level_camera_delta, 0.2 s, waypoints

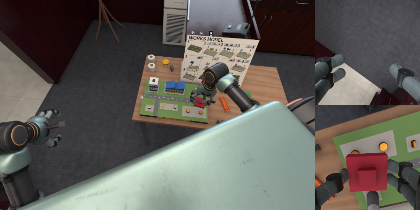R 234 681 376, 0 100 0, -94 0 35, 51, tips 0 -34 145, 12 34 147, -12 34 146. L -389 525 181, -18 89 42, 19 45 -87, 66, tips 0 42 145, 12 -41 147, -12 -41 147. Base. Camera 830, 0 89 46, 100 0 0

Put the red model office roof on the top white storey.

R500499498500500500485t500514497i500488498m500489498 L500500498500500500501t500501500i500499500m500500500 B506495511
